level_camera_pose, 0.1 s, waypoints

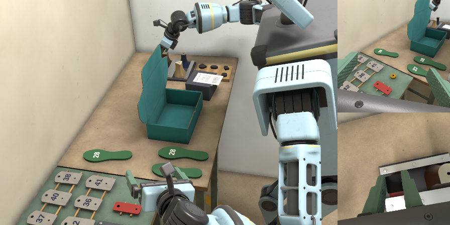R -111 825 1569, -52 84 15, 25 -2 97, 24. L -85 650 633, -35 25 91, 92 26 28, 110. Base. Camera 934, -4 59 80, 100 8 0
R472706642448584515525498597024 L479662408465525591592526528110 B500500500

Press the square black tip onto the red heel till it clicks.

R472709642448584515526499597000
